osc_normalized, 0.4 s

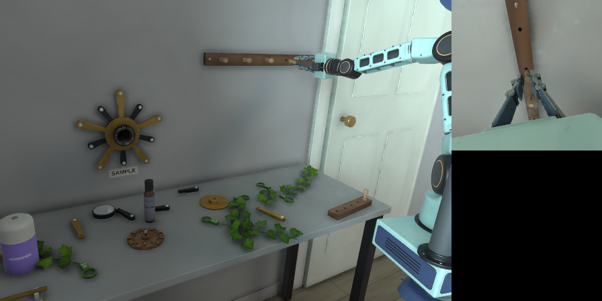R 805 99 536, 96 27 0, 3 -12 -99, 18. Base. Camera -587 801 635, 91 -26 -32, -25 -97 5

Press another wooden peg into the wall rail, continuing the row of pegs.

[0.124, 0.018, 0.002, 0.000, 0.000, 0.000, 1.00, 0.000, 0.000, 0.000]
